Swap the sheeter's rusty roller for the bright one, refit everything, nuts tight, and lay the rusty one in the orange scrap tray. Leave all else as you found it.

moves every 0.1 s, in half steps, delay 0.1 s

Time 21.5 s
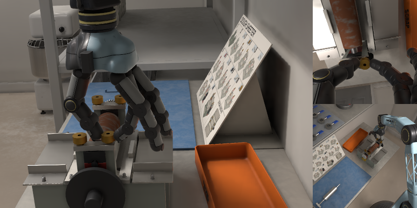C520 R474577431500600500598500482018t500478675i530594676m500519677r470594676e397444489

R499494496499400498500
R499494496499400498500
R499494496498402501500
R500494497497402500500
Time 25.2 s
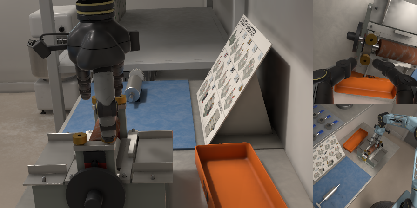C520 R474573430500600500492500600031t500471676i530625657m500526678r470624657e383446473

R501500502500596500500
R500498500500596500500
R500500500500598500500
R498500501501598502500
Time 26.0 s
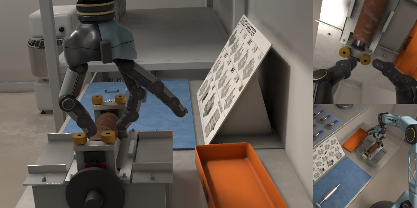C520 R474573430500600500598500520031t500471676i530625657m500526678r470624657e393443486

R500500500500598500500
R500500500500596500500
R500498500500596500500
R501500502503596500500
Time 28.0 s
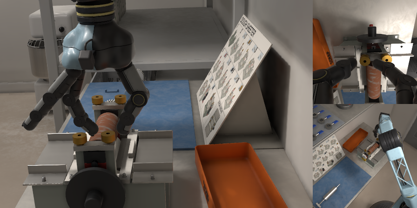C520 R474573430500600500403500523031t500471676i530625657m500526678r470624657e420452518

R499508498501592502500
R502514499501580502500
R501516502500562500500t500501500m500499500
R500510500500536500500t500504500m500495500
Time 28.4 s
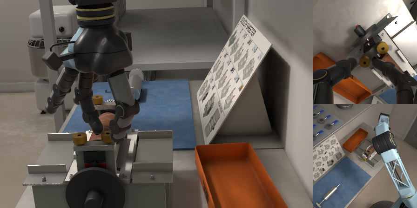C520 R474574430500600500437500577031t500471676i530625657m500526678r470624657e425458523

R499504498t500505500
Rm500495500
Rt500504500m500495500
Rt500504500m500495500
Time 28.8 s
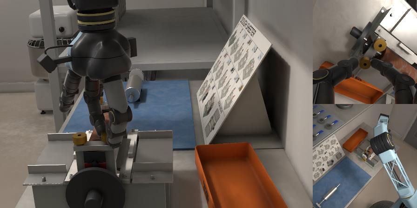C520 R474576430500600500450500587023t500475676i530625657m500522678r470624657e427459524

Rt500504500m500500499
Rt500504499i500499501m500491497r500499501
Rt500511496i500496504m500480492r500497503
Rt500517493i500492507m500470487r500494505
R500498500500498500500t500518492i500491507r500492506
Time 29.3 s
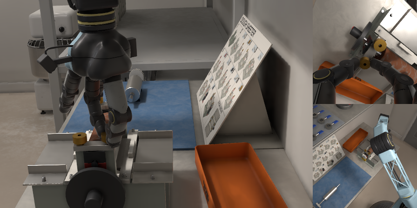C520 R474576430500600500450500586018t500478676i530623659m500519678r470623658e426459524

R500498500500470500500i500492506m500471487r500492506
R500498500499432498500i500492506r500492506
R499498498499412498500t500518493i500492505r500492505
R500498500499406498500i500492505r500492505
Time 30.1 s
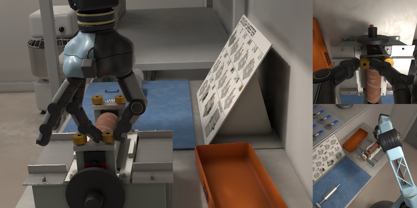C520 R474576430500600500400500504017t500478675i530603673m500519678r470604671e419453516

R500496500499402498500
R498496501499402498500i500498501r500495503
R500496500499404498500i500498501r500495503
R498496501500404500500
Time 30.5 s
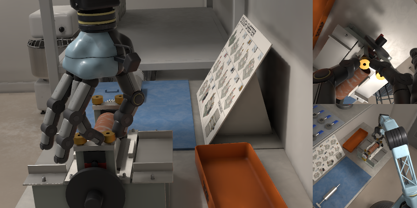C520 R474576430500600500422500437017t500478676i530599675m500518678r470598674e414449510

R498496501500402500500
R498496501499402498500
R498496501499402498500
R498496501500402500500
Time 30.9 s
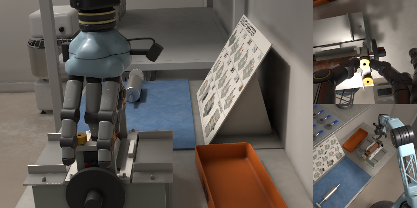C520 R474576430500600499483499401017t500478676i530598675m500519678r470595676e409446504

R497496500500404500500
R497494500502404499500
R497494500500402500500
R499496498500402500500
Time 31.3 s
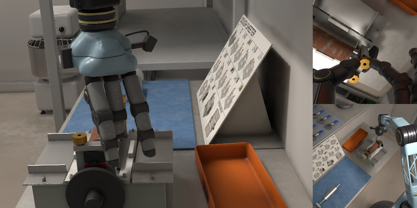C520 R474576430500600500552500415017t500478676i530598675m500519678r470595676e403445497

R497494500500402500500
R499494498500404500500
R499494498500404500500
R499494498500402500500
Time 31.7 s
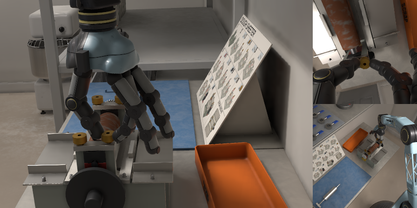C520 R474576430500600500595500470017t500478676i530598675m500519678r470595676e398444491

R499494498500402500500
R499494498499402498500
R499494498499404498500
R499494498500404500500
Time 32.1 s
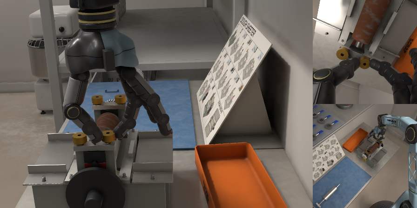C520 R474576430500600500591500541017t500478676i530598675m500519678r470595676e393444484

R499494498500402500500
R499494498500402500500
R499494498499402498500
R500494497499404498500
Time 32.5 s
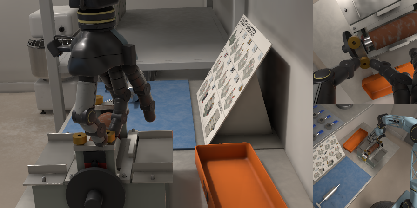C520 R474576430500600500542500591017t500479676i530598675m500519678r470595676e388446477

R499494498500404500500
R499494498500402500500
R500494500499402498500
R500494500499402498500
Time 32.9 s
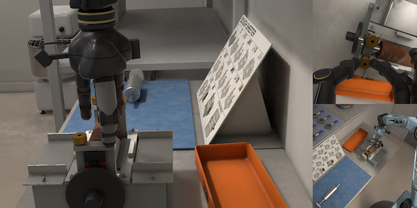C520 R474576430500600501471499596017t500479676i530598675m500519678r470595676e383448470

R500494500497404500500
R499494498499406498500i500499500m500472487e472518466
R500492500500432500500t500508497m500486495
R499494498500468500500t500500499i500501500m500500501
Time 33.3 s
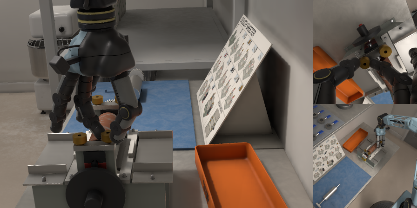C520 R474576430500600500417500556017t500479676i530597676m500519678r470595676e378452463

Rt500499500i500501500m500501500
hold
Rt500499500m500500499
Rt500498500m500501499
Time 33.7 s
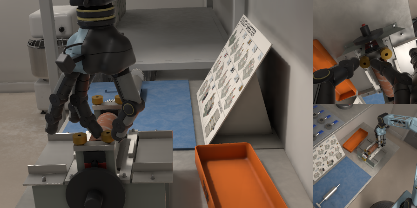C520 R474575430500600500413500549021t500477676i530598675m500521679r470595676e376453462

Rt500494500i500503498m500505499r500504498
Rt500493500i500514492m500507499r500516491
Rt500495500i500516490m500505500r500517491
Rt500498500i500515490m500502500r500516490
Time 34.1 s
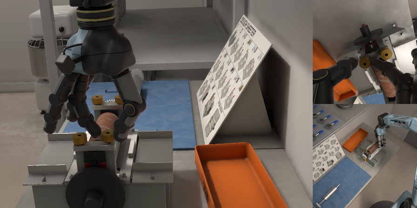C520 R474576430500600500413500550030t500472676i530606672m500526678r470603672e376453462

Ri500511492r500515489
Ri500511491r500513490
Ri500509493
Rr500505496
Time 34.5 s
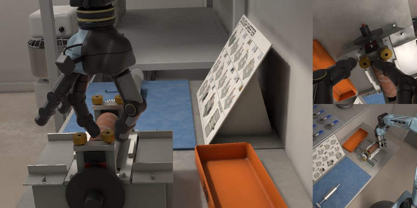C520 R474576430500600500413500550033t500471676i530621661m500527678r470622659e376453462

Ri500505496
R500494500500512500500
R500486500500534500500i500502498
R501484502500558500500
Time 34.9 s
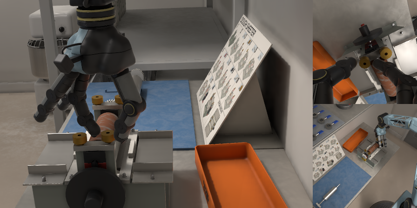C520 R474575430500600500417500555033t500471676i530624657m500527678r470625657e377452462

R500488503500580500500
R501494502500592500500
R500496500500596500500
R501498502503598500500
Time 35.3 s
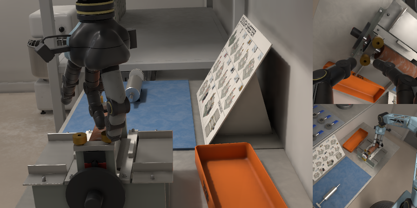C520 R474573430500600500462500592033t500471676i530624657m500527678r470625657e380448468

R500500500503598500500
R498502501501596502500
R498500501500594500500
R500498500500596500500
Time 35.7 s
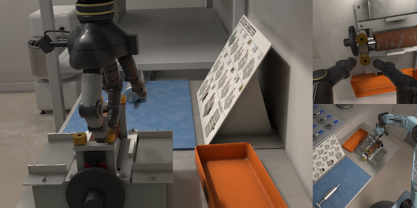C520 R474573430500600500532500595033t500471676i530624657m500527678r470625657e385445475

R500498500501596502500
R501502502501596502500
R501502502500596500500
R498500501500596500500
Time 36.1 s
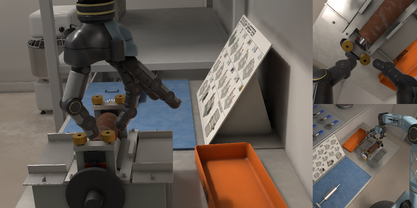C520 R474573430500600500586500551033t500471676i530624657m500527678r470625657e390444482

R500498500501596502500
R500500500501596502500
R500500500500596500500
R498500501500596500500
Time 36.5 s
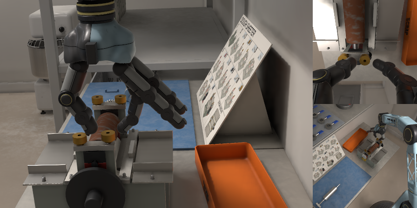C520 R474573430500600500598500482033t500471676i530624657m500527678r470625657e395443488

R500500500500596500500
R500502500501596502500
R500500500501596502500
R500500500500594500500
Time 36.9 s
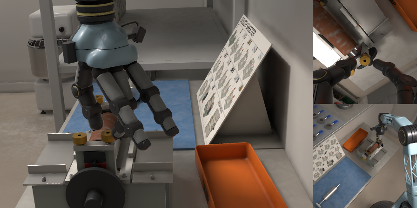C520 R474573430500600500562500422033t500471676i530624657m500527678r470625657e400443495

R501500502500594500500
R500502503500596500500
R500502500501596502500
R500502500501596502500
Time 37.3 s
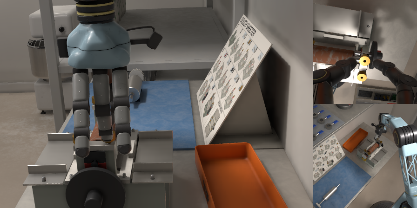C520 R474573430500600500496500400033t500471676i530624657m500527678r470625657e405444502

R500502500500596500500
R500506500500596500500
R500510500500588500500
R502516499501572502500
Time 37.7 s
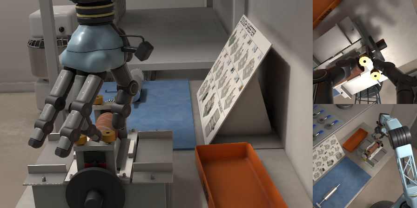C520 R474574430500600500432500426033t500471676i530624657m500527678r470625657e411447508

R500514500500550500500t500503500m500497500
R500506500500524500500t500505500m500495500
Rt500505500
Rt500505500m500495500
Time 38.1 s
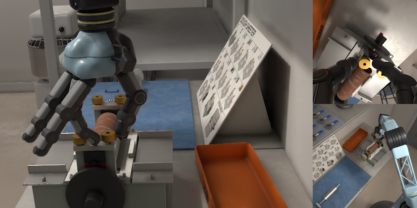C520 R474576430500600500413500450027t500474676i530624657m500524678r470625657e414449511

Rt500505500m500495500
Rt500505500m500495500
Rt500505498i500499501m500493497
Rt500511495i500494505m500482492r500496503
Rt500518492i500493506m500472487r500492507
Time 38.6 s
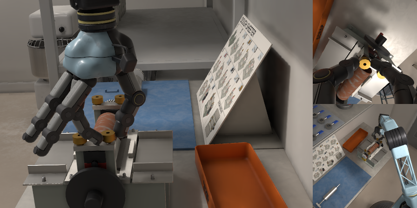C520 R474576430500600500413500450020t500477676i530624657m500521678r470625657e414449511

Rt500518492i500493506r500492507
R498498501500484500500t500518493i500492506m500473488r500492506
R498498501500448500500i500492506m500473488r500492506
R498498501499416498500i500492506r500493505
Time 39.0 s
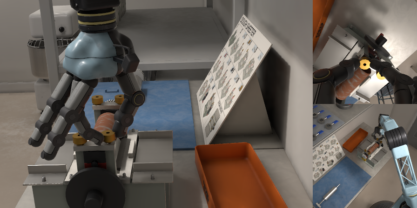C520 R474576430500600500418500442017t500478675i530615665m500519677r470615665e414449510

R500498500499404498500i500492505r500492505
R500496500499402498500i500492505r500493505
R500496500500402500500
R497496500500402500500i500494503r500495503
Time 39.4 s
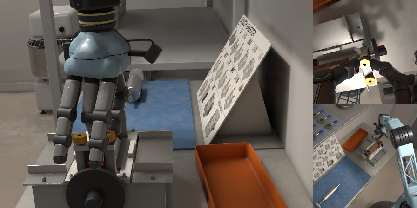C520 R474576430500600500474500403017t500478675i530606671m500519677r470607671e409447505

R497496500499402498500r500501499
R497496500499402498500i500495502
R499496498500402500500i500495502r500500499
R500496500500402500500i500495502r500497502e469494461
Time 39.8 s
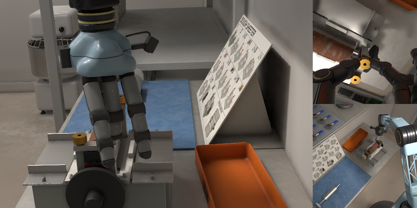C520 R474576430500600500545500411017t500479675i530600674m500520677r470606671e404445498

R499496498500404500500i500496502r500495503
R499496498499404498500r500495503
R499496498500402500500r500498501
R499496498500402500500
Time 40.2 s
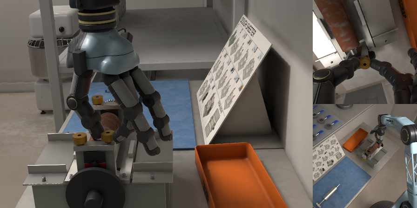C520 R474576430500600500592500462017t500478675i530595676m500519677r470601674e398444491

R499496498500404500500r500499500
R499496498499404498500
R500496500499402498500
R500496500500402500500r500497501
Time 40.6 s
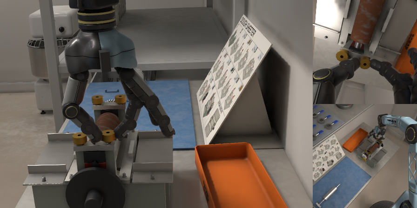C520 R474576430500600500595500532017t500479675i530595676m500519677r470600674e393444484

R500496500500402500500
R499496498500404500500r500496501
R499496498499404498500
R500496500499402498500
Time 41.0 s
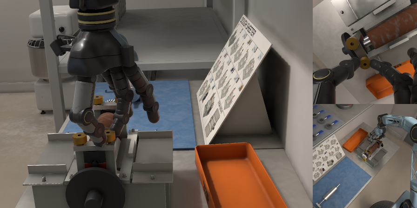C520 R474577430500600500550500587017t500479675i530595676m500520678r470596676e388446477

R500496500499402498500
R500496500500402500500
R500494500498402501500
R500496500499404498500
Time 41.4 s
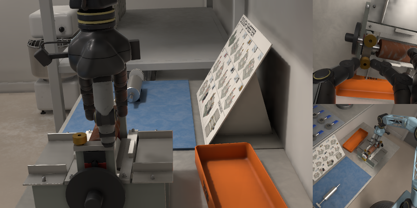C520 R474577430500600500480500598017t500479675i530595676m500520678r470595676e383448470

R498496501499404498500
R498494501500404500500
R500494500500408500500
R500498500500426500500e473526463
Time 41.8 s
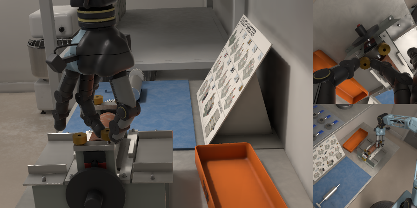C520 R474576430500600500421500561017t500479675i530595676m500520677r470595676e378451463

R500502500500446500500e469530458
R497500500500460500500e461544444
R498496501500476500500e465538454
R499494498
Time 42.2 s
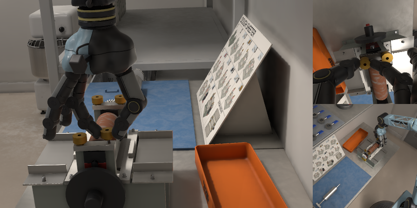C520 R474576430500600500404500527017t500479675i530595676m500519677r470595676e372458454

hold
hold
hold
R500488500
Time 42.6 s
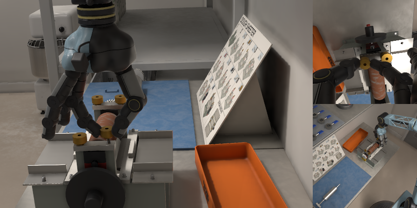C520 R474575430500600500403500526017t500479675i530595676m500520677r470595676e370460452

R501476504500504500500
R501464514500522500500
R504460527500542500500
R510462551500560500500
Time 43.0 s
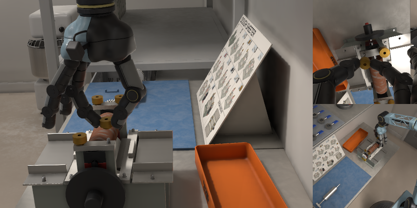C520 R475570432500600500407500536017t500479675i530595676m500520677r470595676e370458453

R514472571500572500500
R516486584500576500500e523456554
R515494586501576502500
R515498586503578500500
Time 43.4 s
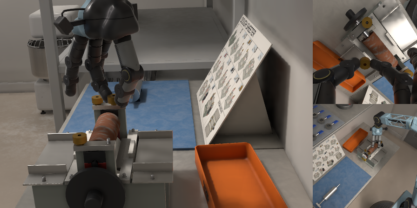C520 R477565447500600499437501578017t500479675i530595676m500520677r470595676e373448464

R516498584503578500500
R515498586501576502500
R518498586501576502500
R517498589500578500500
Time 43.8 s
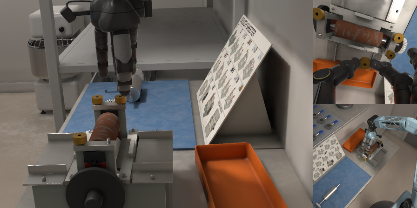C520 R480565465500600500489500599017t500479675i530595676m500520677r470595676e379440476

R517498589500580500500
R515500588501580502500
R516500587501580502500
R515500588500580500500
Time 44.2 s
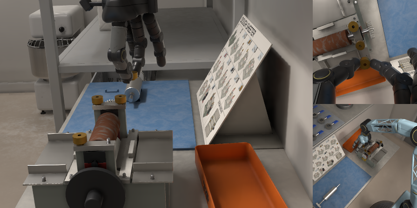C520 R483565483500600500546500589017t500479675i530595676m500520677r470595676e385434491

R516498590500580500500e520482561
R516498587502580499500
R516502584503578500500
R516506587501578502500
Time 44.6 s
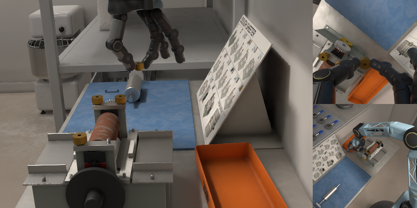C520 R487565501500600500588500548017t500479675i530595676m500520677r470595676e390431505

R516518587501578502500
R514532581500580500500
R512546570500580500500
R512562560502582499500
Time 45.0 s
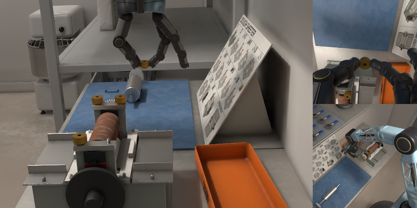C520 R490570519500600500600500492017t500479675i530595676m500519677r470595676e396430518

R509576549502584499500
R506588536500588500500
R503596526500590500500
R503602516500594500500
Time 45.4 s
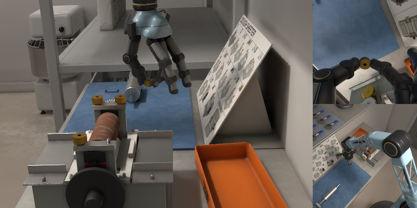C520 R491586528499600500575500434017t500479675i530595676m500520677r470595676e406436529

R502604506502594499500
R501594502502586499500
R500580500499572498500e543546527
R500562500499554498500
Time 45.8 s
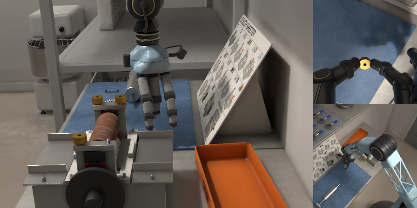C520 R492607529499600501520501402017t500479675i530595676m500520677r470595676e419447538

R500550500499536498500
R500532500500520500500
R499518498500508500500t500515495m500476490r500500501
R499508498t500506498m500490497r500500501
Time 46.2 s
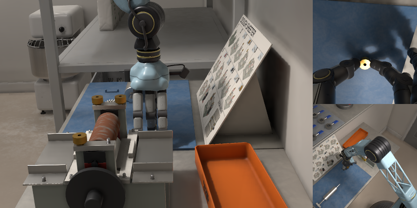C520 R492616530500600500496500400017t500479675i530595676m500520677r470595676e424453541

Rt500499500m500500501r500499500
Rm500501500r500499500
Rt500499500
Rm500500499
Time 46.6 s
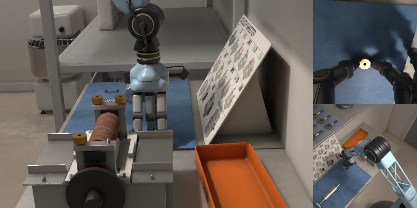C520 R491617529500600500496500400021t500477676i530595676m500522679r470594676e425454541

Rt500498499i500502499m500501499r500503499
Rt500494500i500509496m500505500r500509496
Rt500493500i500517491m500507500r500519490
Rt500495500i500519489m500505500r500519489
